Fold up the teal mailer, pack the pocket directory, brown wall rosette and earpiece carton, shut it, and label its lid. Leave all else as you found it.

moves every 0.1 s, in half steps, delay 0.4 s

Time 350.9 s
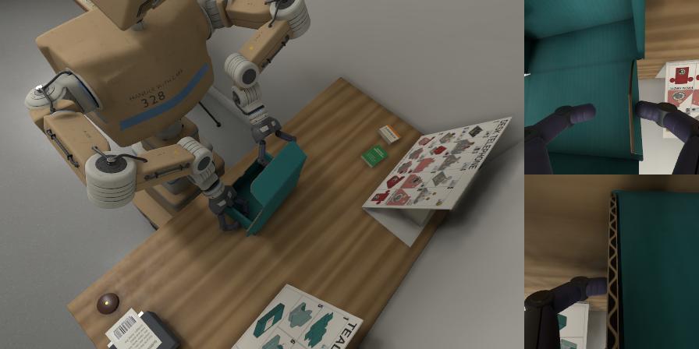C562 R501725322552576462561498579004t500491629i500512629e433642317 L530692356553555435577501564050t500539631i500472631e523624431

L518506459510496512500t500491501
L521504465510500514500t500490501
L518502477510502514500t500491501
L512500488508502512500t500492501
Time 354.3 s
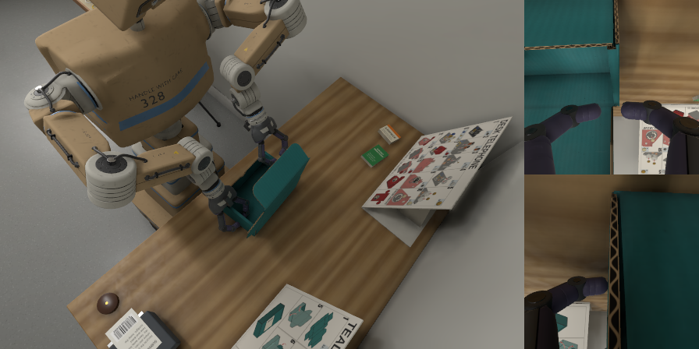C562 R501725322551577462561498579014t500485629i500515629e433641317 L531708369552575458562501578021t500519629i500482629e523626431

R468416510500496500500 L502534500500500500500t500498499i500503499
R457426490512478500500 L500526502t500501502i500497503
R450438473522458500500 L498524502i500492505
R449444458529446499500 L496516499
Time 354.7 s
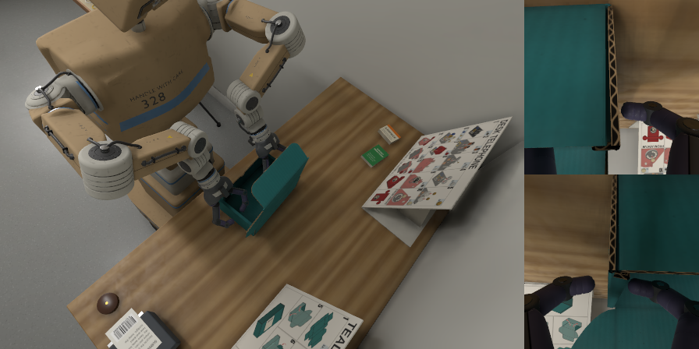C562 R498711325553574458561500579033t500475631i500524630e432630320 L535721367552574458562500579012t500516628i500487628e525636427

R456448453527440499500 Li500498500
R473454450522438492500
R495462448513438484500
R518474446505440474500
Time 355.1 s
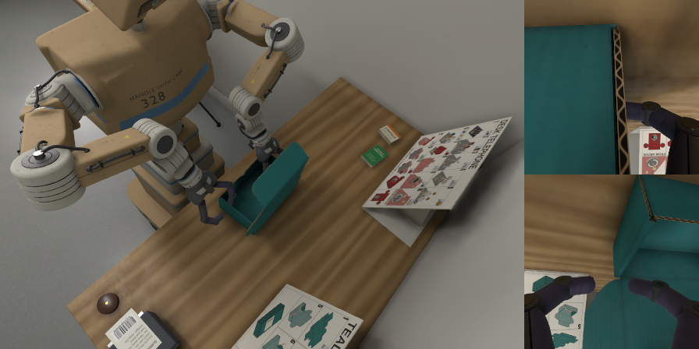C562 R488697321560578482541489591032t500475630i500524631e405627304 L534725367552575459562500579017t500517630i500484631e525638427

R536480446498442467500
R544486447492446464500
R548488448490446464500
R548490450492448466500
